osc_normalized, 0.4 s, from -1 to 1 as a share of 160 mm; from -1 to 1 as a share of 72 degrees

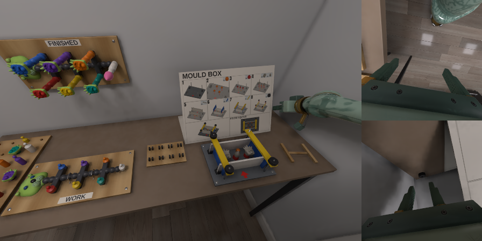R 575 -624 78, 73 -19 -66, 25 97 -1, 35. L 252 436 35, 1 -2 -100, -99 13 -1, 110. Base. Head -14 43. Camera 188 -21 483, 71 -18 -68, -25 -97 0

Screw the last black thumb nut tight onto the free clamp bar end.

[0.074, -0.022, -0.048, -0.001, -0.010, 0.000, 0.36, 0.000, 0.000, 0.000, 0.000, 0.000, 0.000, -1.00, 0.000, 0.000, 0.000, 0.000, 0.000]
